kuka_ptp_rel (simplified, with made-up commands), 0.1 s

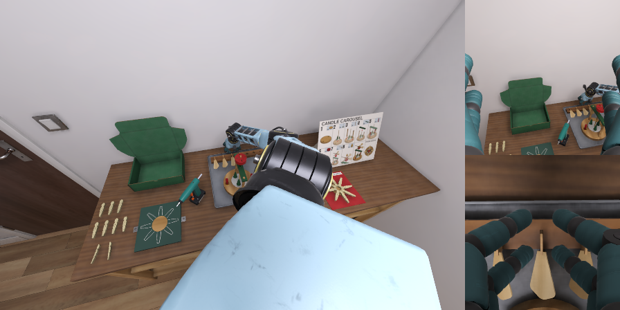R joints 4 56 -14 55 -128 46 -56, 400 -658 91, 24 -29 -93, -77 -64 0, 16, tips 19 -16 131, 19 16 131, -19 16 131, -19 -16 131. L joints 72 43 2 124 -79 79 -72, 349 134 830, 47 -88 -7, -88 -47 -1, 112, tips 19 66 131, 19 -66 131, -19 -66 131, -19 66 131. Torso joints 902. Base. Head -63 49. Camera 89 -70 799, 30 -58 -76, -89 -46 0

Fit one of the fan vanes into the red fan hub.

R: PTP_REL {A1 2.54, A2 -1.92, A3 -0.94, A4 -4.08, A5 -0.18, A6 -1.45, A7 -2.19}
